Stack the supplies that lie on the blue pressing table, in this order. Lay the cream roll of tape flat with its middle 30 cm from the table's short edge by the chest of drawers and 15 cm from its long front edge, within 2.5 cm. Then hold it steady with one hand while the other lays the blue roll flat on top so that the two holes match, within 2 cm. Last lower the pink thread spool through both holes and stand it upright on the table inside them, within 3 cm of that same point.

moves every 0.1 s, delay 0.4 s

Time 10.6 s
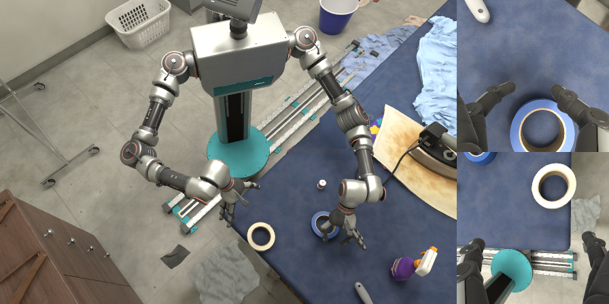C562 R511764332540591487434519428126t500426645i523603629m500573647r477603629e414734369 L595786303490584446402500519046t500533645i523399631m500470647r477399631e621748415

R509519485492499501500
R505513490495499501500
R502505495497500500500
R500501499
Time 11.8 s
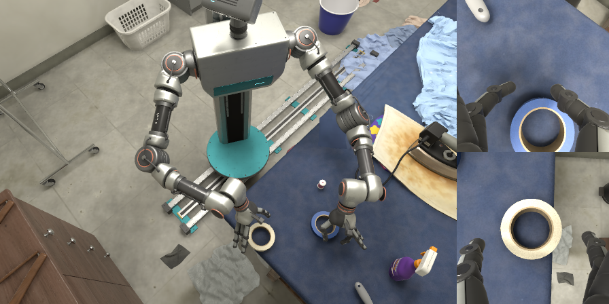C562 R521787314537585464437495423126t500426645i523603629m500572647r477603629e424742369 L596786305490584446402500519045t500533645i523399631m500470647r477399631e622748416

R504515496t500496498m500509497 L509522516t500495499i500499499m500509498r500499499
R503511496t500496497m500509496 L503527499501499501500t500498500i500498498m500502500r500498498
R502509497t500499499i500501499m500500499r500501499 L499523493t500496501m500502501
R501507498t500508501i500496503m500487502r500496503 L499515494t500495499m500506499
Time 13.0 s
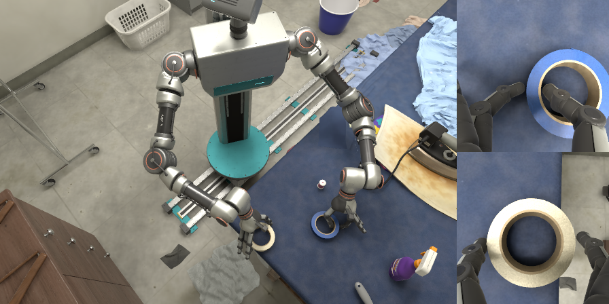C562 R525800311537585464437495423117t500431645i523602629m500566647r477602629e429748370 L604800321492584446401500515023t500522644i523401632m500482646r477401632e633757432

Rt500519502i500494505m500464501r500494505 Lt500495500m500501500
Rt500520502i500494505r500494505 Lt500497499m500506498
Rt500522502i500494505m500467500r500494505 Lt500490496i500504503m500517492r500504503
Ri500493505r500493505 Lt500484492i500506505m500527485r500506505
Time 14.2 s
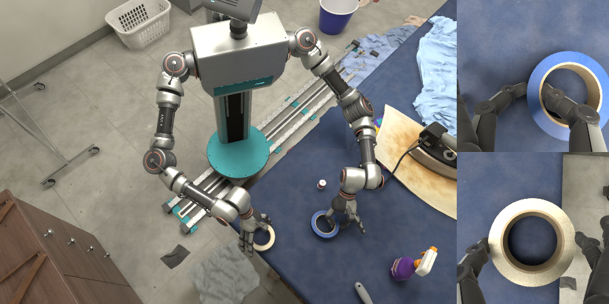C562 R526798311538585464438495422106t500437645i523587640m500560648r477587640e429747370 L605799321492584446401500515011t500516644i523406636m500488646r477406636e633756432

R533499542500489500500 L501491501t500485494i500505503m500523489
R533500542501489500500 Lt500483493i500502501m500526487
R533500541501489500500 Lt500481491m500528485r500503501
R533500541500489500500
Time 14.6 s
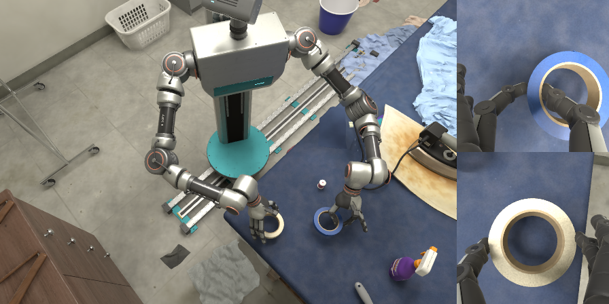C562 R536791324542585469448495415106t500437645i523578645m500561648r477578645e433745368 L605787321490584446402500518012t500517645i523413641m500487646r477413641e635752431

R531501540500490500500 Li500501500r500502501
R529503538500491500500 Lt500482492r500502501
R522506528500492500500 Li500502501
R514509518501495499500 Li500503501
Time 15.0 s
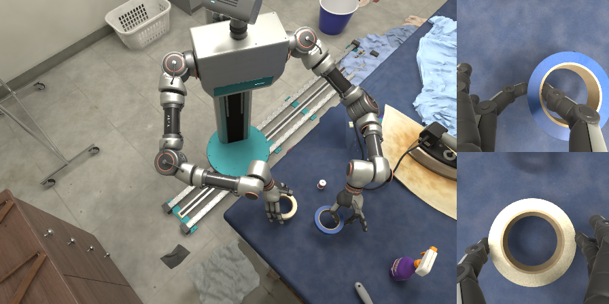C562 R551791343546585476463495407105t500437645i523577645m500560648r477577645e442747368 L605785321490584446402500518011t500516645i523417643m500488646r477420644e635751431

R506506508501497499500
R501501502500499500500
hold
hold
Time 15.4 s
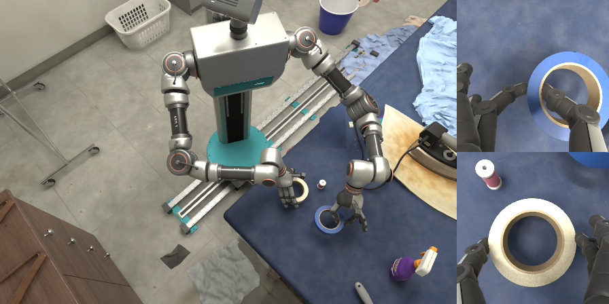C562 R564793358549585483476494403106t500437645i523577645m500560648r477577645e452748369 L605785321490584446402500518011t500516645i523419644m500488646r477422645e635751431

R500507500 L499499504500501500500
R500513500 L497499508500502500500
R499513501 L496499512500503501500
R499510501t500517502m500475501 L495498515500504501500
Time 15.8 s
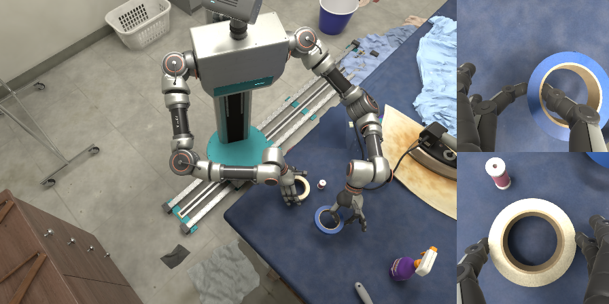C562 R565794361550585484478495403106t500437645i523577645m500560648r477577645e453750370 L605785321490584446402500518011t500516645i523422645m500488646r477422645e635751431

Rt500506501m500492501 L494498519500505501500
R500501500t500499500m500501500 L493498522501506501500
Rt500499500m500501500 L492498523501506500500
R500501500m500499500 L490499524500506500500
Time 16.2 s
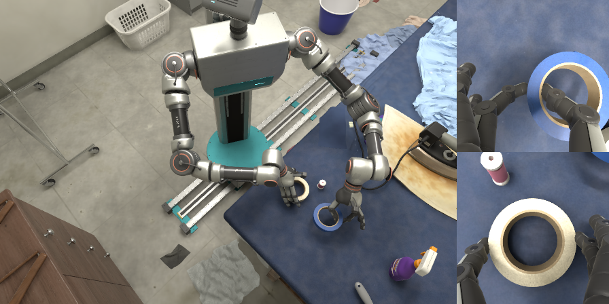C562 R565798361550585484478495403106t500437645i523577645m500560648r477577645e453751371 L604785324488584446402500521011t500516645i523422645m500488646r477422645e637752433

R497501501499502498500t500499500m500500501e495506503 L490500524500506501500
R494502502499505497500t500496501i500503499m500503501r500503499 L489500523501507501500
R493502502499506496500 L487501522501507501500e504505512
R494501502499505496500t500501500i500525484m500499499r500525484 L485502521501506501500
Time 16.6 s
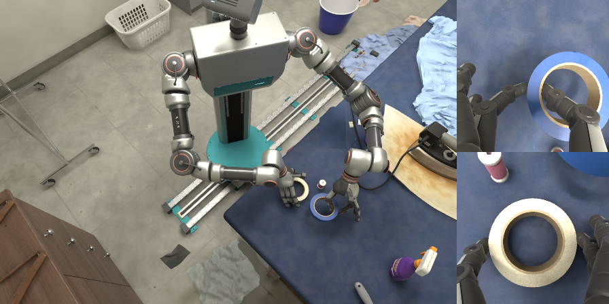C562 R565800361550585484478495403110t500435645i523577645m500563647r477577645e453752371 L601784334484584448404500529011t500516645i523422645m500488646r477422645e641752439

Rt500508500i500523485m500492499r500523485 L483504519501506501500
Rt500509500m500491499 L482506517501507501500
Rt500507499m500497499 L481509512500507501500
Rt500497501m500496501 L480510508500506500500
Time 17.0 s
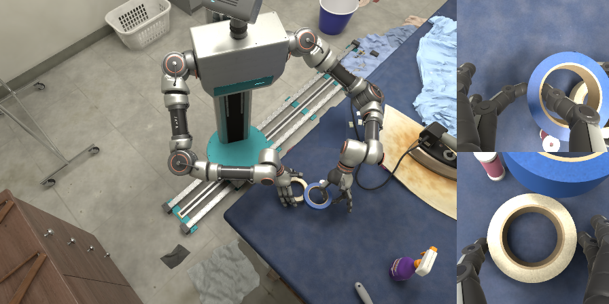C562 R563801361552583480472495404116t500432645i523579644m500566648r477579644e450755372 L596784344478584450408499538011t500516644i523422645m500488646r477422645e645753446

R500501500t500505502i500496503m500482502r500496503 L480509506501504500500
Rt500514503i500494505m500469501r500494505 L483507505
Rt500519503i500494505m500469500r500494505 L487507504
Rt500522502i500494505m500469498r500494505 L491506503
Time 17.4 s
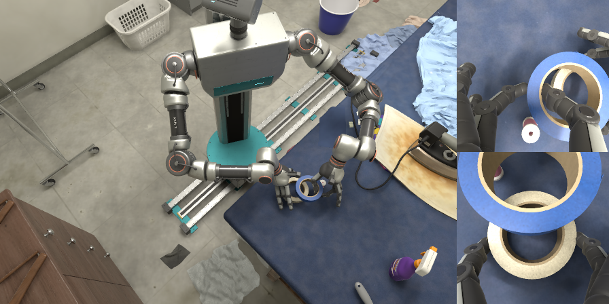C562 R563801362553582479470495405104t500438645i523602630m500560646r477602630e448756372 L588787351473584452412498547011t500516644i523422645m500488646r477422645e645755449

Rt500525501i500493505r500493505 L494505502
Ri500493505r500493505 L497504501
Rt500523501i500493504m500468498r500493504 L498504501
Ri500493504m500467497r500493504 L499504501
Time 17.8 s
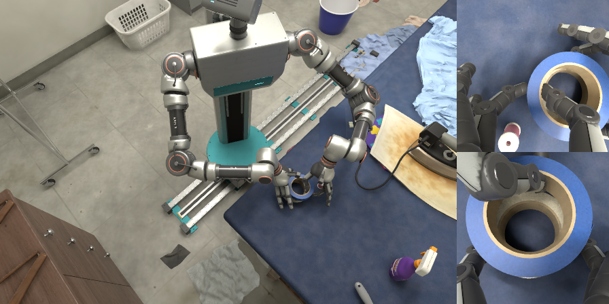C562 R563801362553582479470495405101t500436646i523597634m500554648r477597634e448756372 L580791354471584454414498550011t500516644i523422645m500488646r477422645e643758448

Ri500493504r500493504 L500503500
Ri500493504r500493504 L500503500
L500502500
hold
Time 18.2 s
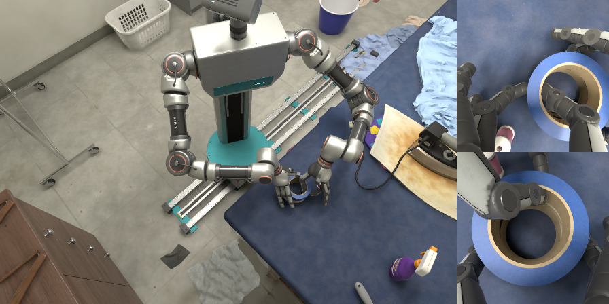C562 R563801362553582479470495405100t500438646i523589639m500556647r477589639e448756372 L578793355471584454414498550011t500516644i523422645m500488646r477422645e642759448

Ri500497501m500467498r500497501
hold
Lt500486494i500501500m500521490
Lt500495498i500501500m500508497
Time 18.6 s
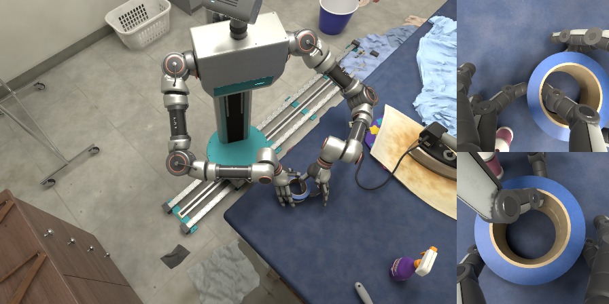C562 R563801362553582479470495405100t500438646i523581644m500556647r477581644e448756372 L578794355471584454414498550011t500516644i523422645m500488646r477422645e642759448

Lt500501500i500499500m500499500
Lt500501500i500499500m500499500
Lt500502500m500499500
Lt500502500m500499500
Lt500506500i500496498m500493500r500495498
Lt500507500i500487493m500492500r500486492
Lt500504500i500484491r500483490
Li500485490r500484489
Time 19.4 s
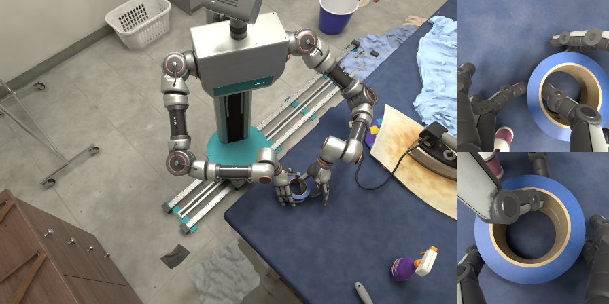C562 R563801362553582478470494405100t500437645i523578645m500556647r477578645e448756372 L578794355471584454414498550016t500519645i523421645m500485647r477422645e642759448

Rt500517502m500475500 Lt500502500i500489492m500498500r500488491
Rt500506501m500492501 L500497500t500503500i500492494m500497500
Rt500499500m500501500 L500493500t500502500i500495496r500495496
Rt500499500m500501500 L500491500t500504500m500496500
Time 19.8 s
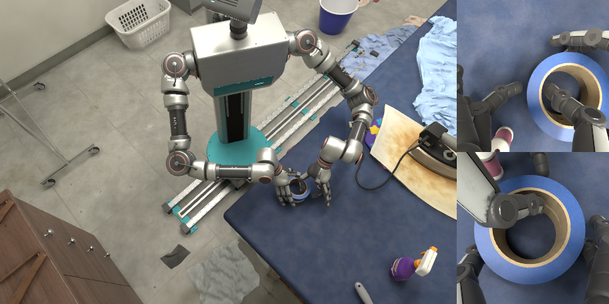C562 R563801362553582478470494405100t500437645i523578645m500556647r477578645e448756372 L578794355471584454414498550029t500524645i523408638m500478647r477408637e642759448

R498500500t500498500m500501500 L500491500t500502500m500498500
R491496503t500498500m500502500 L501490500t500505500i500499499m500495500
R482491506500501500500t500495500i500504498m500507500r500504498 L503488502
R472485508501503500500t500491500i500513493m500513500r500513493 L507484506502499498500
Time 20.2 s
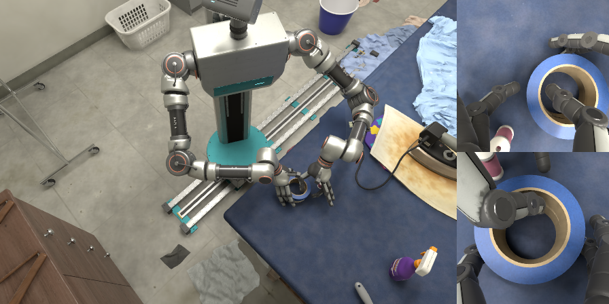C562 R563801362553582478470494405104t500436645i523578645m500558647r477578645e448756372 L578792355471584454414498550034t500526645i523399630m500475647r477398630e642759448

R465480511502506500500i500517490r500517490 L512483510505498495500t500502500
R462477513503507500500t500497500i500516490r500516490 L517489512509496492500i500498498
R461476512503507501500i500511492m500502500r500511492 L520497514512495490500
R462476511503507501500i500507494r500507494 L521502515513495489500
